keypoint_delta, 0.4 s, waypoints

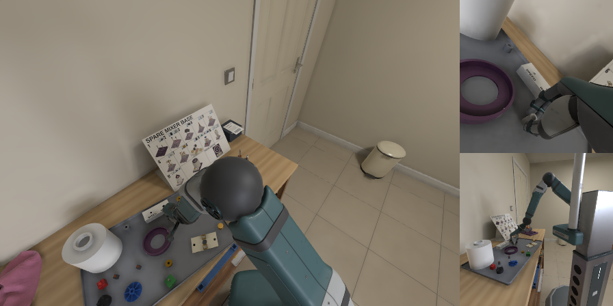R -237 748 331, -3 100 2, -77 -4 63, 9, tips 15 34 125, 24 58 126, 6 58 126. Base. Camera 780, 0 71 70, 100 0 0

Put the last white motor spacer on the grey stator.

R500500500493500505507501494t501511497i499496499m500497498 B500500500
